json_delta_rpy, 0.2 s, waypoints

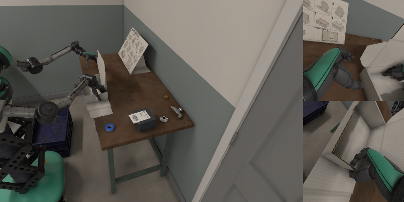R 595 60 903, 26 -28 -92, 17 96 -24, 40, tips 15 39 123, 23 50 119, 3 138 114, -14 120 116, -26 106 101. L 609 378 997, 10 -81 -58, -99 -10 -4, 80, tips 15 1 124, 21 -94 125, 4 -94 125, -13 -95 121, -27 -93 108. Base. Camera 489 -1038 1771, 32 71 -63, 93 -35 8

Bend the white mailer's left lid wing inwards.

{"right": {"position": {"x": -0.8, "y": -4.0, "z": -11.5}, "rotation": {"roll": -3.1, "pitch": 1.5, "yaw": 0.2}, "grip": 0.26, "thumb": {"thumb_x": 2.9, "thumb_y": 14.8, "thumb_z": -5.5}, "index": {"index_x": -2.6, "index_y": -8.7, "index_z": -4.9}, "middle": {"middle_x": 9.3, "middle_y": -12.7, "middle_z": 7.4}, "ring": {"ring_x": 0.1, "ring_y": -0.8, "ring_z": 0.8}, "little": {"little_x": -2.8, "little_y": 0.7, "little_z": 0.2}}, "left": {"position": {"x": -0.9, "y": -27.5, "z": -1.5}, "rotation": {"roll": -1.0, "pitch": 0.8, "yaw": 0.8}, "thumb": {"thumb_x": -0.3, "thumb_y": -0.4, "thumb_z": 0.4}, "index": {"index_x": 0.1, "index_y": 0.0, "index_z": 0.0}, "middle": {"middle_x": -0.1, "middle_y": -0.4, "middle_z": 0.0}, "little": {"little_x": -0.6, "little_y": -2.5, "little_z": -1.1}}}
